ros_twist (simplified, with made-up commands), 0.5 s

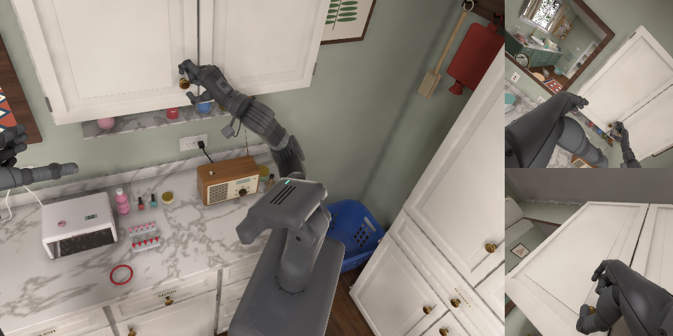R 433 -344 624, 93 -9 -35, 35 -1 94, 31, tips 16 16 107, 16 79 107, 6 44 74, -10 40 66, -22 39 59. L 393 122 774, -20 -96 -17, -98 21 -2, 96, tips 15 12 123, 21 -106 124, 4 -106 125, -13 -107 122, -28 -104 102. Camera -1 385 1154, 20 -69 -70, -92 -37 10

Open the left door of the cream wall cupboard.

right_twist: {linear: {x: 0.016, y: 0.005, z: -0.008}, angular: {x: -0.60, y: -0.24, z: -0.81}}
right_gripper: {position: 0.030}
right_thumb: {thumb_x: 0.000, thumb_y: 0.000, thumb_z: 0.000}
right_index: {index_x: 0.000, index_y: 0.000, index_z: 0.000}
right_middle: {middle_x: 0.000, middle_y: 0.000, middle_z: 0.000}
right_ring: {ring_x: 0.000, ring_y: 0.000, ring_z: 0.000}
right_little: {little_x: 0.000, little_y: 0.000, little_z: 0.000}
left_twist: {linear: {x: 0.001, y: 0.001, z: 0.000}, angular: {x: 0.00, y: 0.00, z: 0.00}}
left_gripper: {position: 0.096}
left_thumb: {thumb_x: 0.000, thumb_y: 0.000, thumb_z: 0.000}
left_index: {index_x: 0.000, index_y: 0.000, index_z: 0.000}
left_middle: {middle_x: 0.000, middle_y: 0.000, middle_z: 0.000}
left_ring: {ring_x: 0.000, ring_y: 0.000, ring_z: 0.000}
left_little: {little_x: 0.000, little_y: 0.000, little_z: 0.000}
